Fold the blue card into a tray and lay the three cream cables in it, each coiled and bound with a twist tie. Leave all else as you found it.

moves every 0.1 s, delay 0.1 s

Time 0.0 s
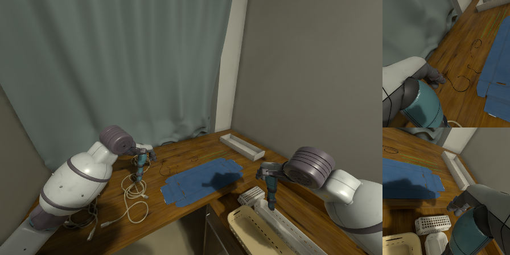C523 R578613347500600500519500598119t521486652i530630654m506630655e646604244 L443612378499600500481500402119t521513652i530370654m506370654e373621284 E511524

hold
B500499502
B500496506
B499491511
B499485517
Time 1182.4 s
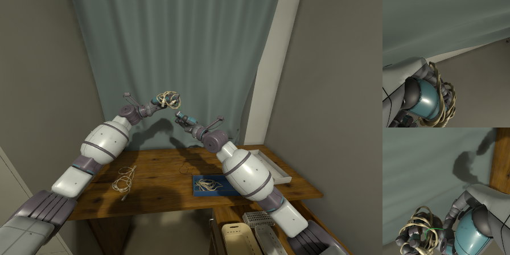C522 R479546407421442519480554581000t524551634i529565636m509556579e594621303 L480528409585471456454500411000t523451655i530433656m507445652e391596312 E500523

R496500505
R494501505
R494502505
R495502504
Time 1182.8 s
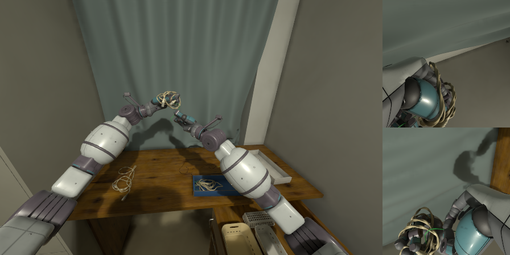C522 R478545409421442519480554581000t524551634i529565636m509556579e592620305 L480528409585471456454500411000t523451655i530433656m507445652e391596312 E500523

hold
hold
hold
R501499501504501496500 L500499500500498500500
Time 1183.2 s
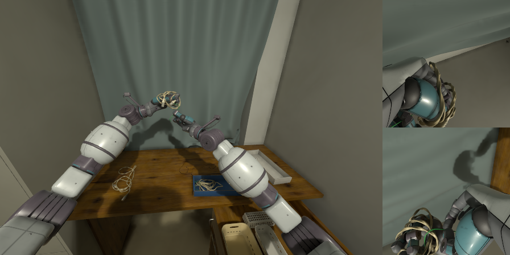C522 R476546411421442519480554581000t524551634i529565636m509556579e591620305 L480528409585471456454500411000t523451655i530433656m507445652e391596312 E500523

R501499502509502492500 L500500500500497500500
R501498502511503491500 L499500500500496500500
R501499502512503491500 L500501500500496500500
R501500502512503491500 L500500500500496500500
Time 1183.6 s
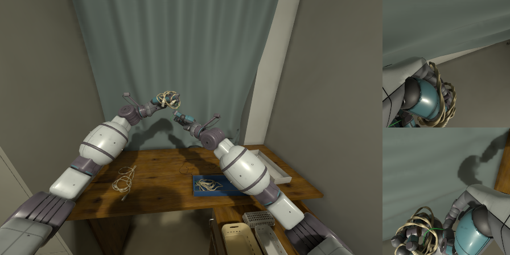C522 R476545411417447516486547587000t524551634i529565636m509556579e593617307 L480528409586471459457500410000t523451655i530433656m507445652e389597311 E500523

R502499502511503491500 L500500500500496500500
R502499502511503491500 L500500500500496500500
R501498501511503490500 L500500499500497500500
R500498501511503490500 L500500500500497500500
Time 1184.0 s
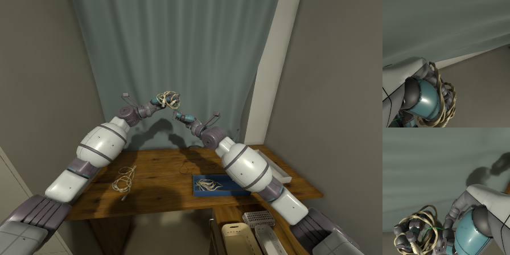C522 R477546412411456512496533594000t524551634i529565636m509556579e597613308 L480528410589471464463500407000t523451655i530433656m507445652e387598309 E500523

R501498501512503491500e510486504 L500500500500496500500
R501500502511503491500 L500500500500496500500
R502498502510502491500 L500500500500496500500
R501498501509502490500 L501500499500496500500
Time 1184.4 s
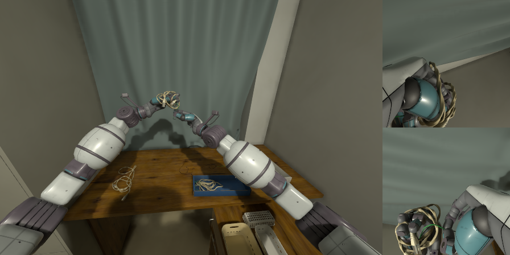C522 R477545412406467509504517598000t524551634i529565636m509556579e601607309 L480528410590471469468500405000t523451655i530433656m507445652e385599308 E500523

R502498501508502489500 L500500499500497500500
R501499500507501489500 L500500500500497500500
R502497501506500488500 L500500500500497500500
R502498501504500487500 L500500500500497500500
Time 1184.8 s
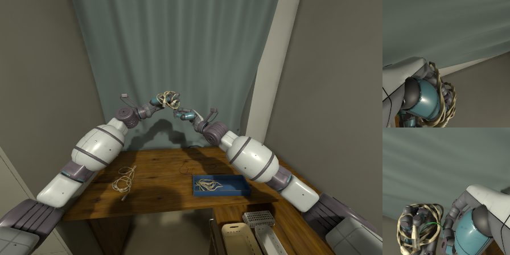C522 R477545412402481508508505600000t524551634i529565636m509556579e606599311 L481528410592471473472500404000t523451655i530433656m507445652e384599306 E500523

R502497500502500487500 L500500500500497500500
R502498500501499486500 L500500500500497500500
R503497500500499486500e519448505 L500500500500497500500
R503496500498499485500 L500499499500497500500
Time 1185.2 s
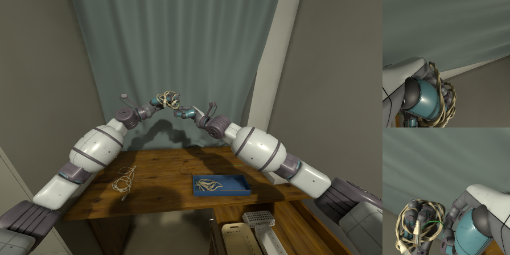C522 R477545413400496508508499600000t524551634i529565636m509556579e613584314 L481528410593471477476500403000t523451655i530433656m507445652e382599305 E500523

R503497500497499484500 L500500500500497500500
R503496500497499484500 L500500500500497500500
R503497500498499484500
R502497500498499484500 L500500500499498500500
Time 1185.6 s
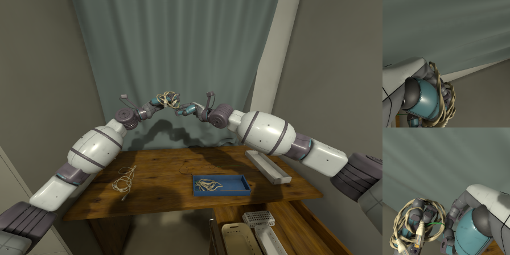C522 R479545413402520506506501600000t524551634i529565636m509556579e618563315 L481528410594471481481501402000t523451655i530433656m507445652e380599304 E500523

R501496500497499485500 L500500500500497500500
R501496500497499485500 L499499500500497500500
R501497500497499484500 L500500499500497500500
R501497500498499484500e492470504 L500500499500497500500
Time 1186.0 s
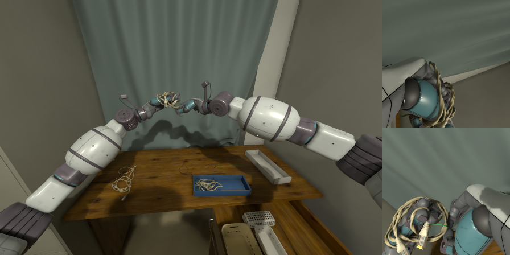C522 R480545413408540504505503600000t524551634i529565636m509556579e618550317 L481528410594471485484500401000t523451655i530433656m507445652e379598303 E500523

R502497500498499485500
L500500500500499500500
R500500500499499496500
hold
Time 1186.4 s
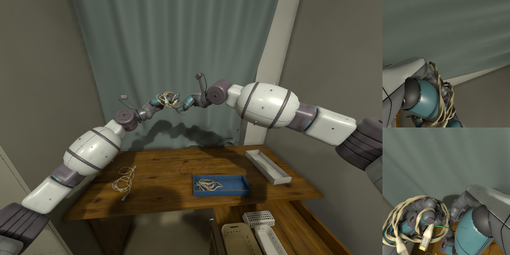C522 R481544413417556501505505600000t524551634i529565636m509556579e615541318 L481528410595470488487500401000t523451655i530432656m507445652e377598302 E500523

hold
hold
hold
hold
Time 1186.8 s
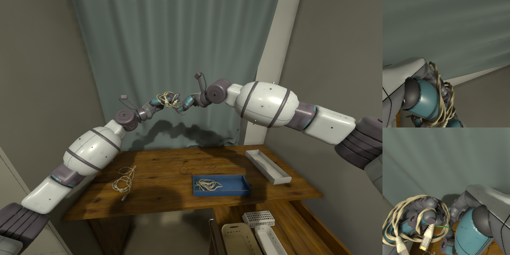C522 R481544413418557500504506600000t524551634i529565636m509556579e614540318 L481528410595471488487500401000t523451655i530432656m507445652e377598302 E500523

hold
L500500500
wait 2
R500501497499503504500
R500502494498506508500
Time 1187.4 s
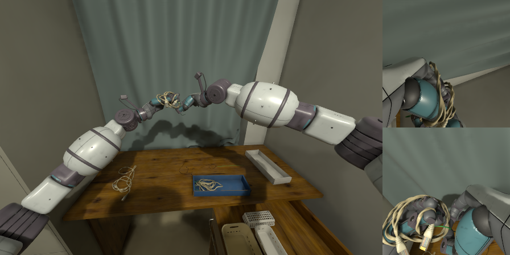C522 R481544413418557500504505600000t524551634i529565636m509556579e614540318 L481528410595470488487500401000t523451655i530432656m507445652e377598302 E500523

R500503492497507510500
R500501492497506510500
R499502492496506510500
R498502493496506510500
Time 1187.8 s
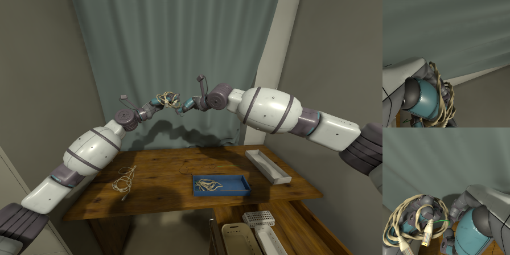C522 R481545410412547506512510599000t524551634i529565636m509556579e618545317 L481528410595470488487500401000t523451655i530432656m507445652e377598302 E500523

R497503493496505510500e505511497
R497503493496504510500
R497502493495504510500
R497502493495505509500
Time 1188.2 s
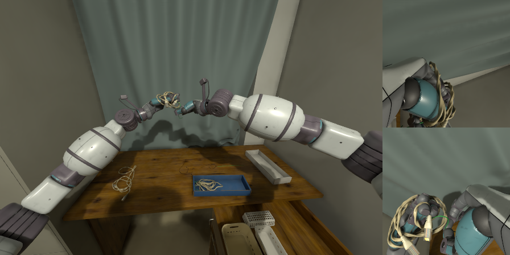C522 R480545407406534511517518597000t524551634i529565636m509556579e620550315 L481528410595470488487500401000t523451655i530432656m507445652e377598302 E500523

R496501493495505510500
R496502493495504509500
R497501496497502506500
hold
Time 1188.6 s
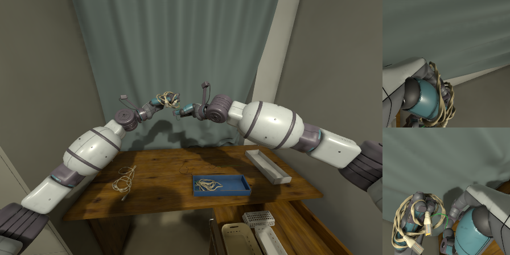C522 R478545405404522515521528594000t524551634i529565636m509556579e620556315 L481528410595470488487500401000t523451655i530432656m507445652e377598302 E500523

hold
hold
R503501501505499501500
R506501501510498501500
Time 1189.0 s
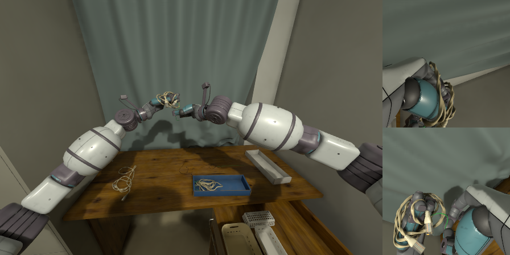C522 R478545404403520515521529594000t524551634i529565636m509556579e620557315 L481528410595470488487500401000t523451655i530432656m507445652e377598302 E500523

R509503502513497501500 L500500500
R509501502513497502500e508513493
R508502502512498502500
R508501502511498502500
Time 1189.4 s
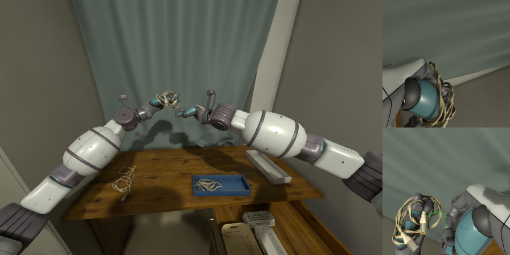C522 R481545405402516515517513598000t524551634i529565636m509556579e623562312 L481528410595470488487500401000t523451655i530432656m507445652e377598302 E500523

R509501502508498501500
R510500502506499501500
R511499501
R511500501502499501500
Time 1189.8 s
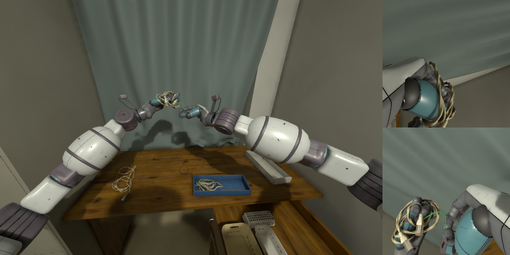C522 R485545406402513515515500599000t524551634i529565636m509556579e625567310 L481528410595470488487500401000t523451655i530432656m507445652e377598302 E500523

R511498501
R511500502500500500500
R507500501
hold
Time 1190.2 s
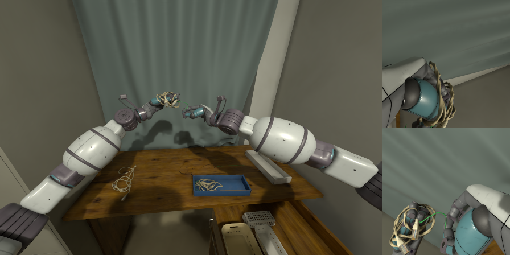C522 R489545406402512514514499599000t524551634i529565636m509556579e628566307 L481528410595470488487500401000t523451655i530432656m507445652e377598302 E500523

R500500500
hold
hold
R504500499499498498500 L500500500500502500500
R510499498498496495500e512461494 L500500500500504500500
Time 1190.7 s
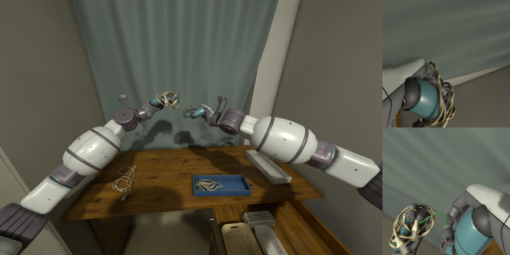C522 R490545406402512514514500599000t524551634i529565636m509556579e629566307 L481528410595470488487500401000t523451655i530432656m507445652e377598302 E500523

R513497497497495494500 L500500500500505501500
R514497497497495494500 L500500499500505501500
R513500497496495493500 L500500499500505500500
R513497498497496493500e506452491 L500500500500504500500
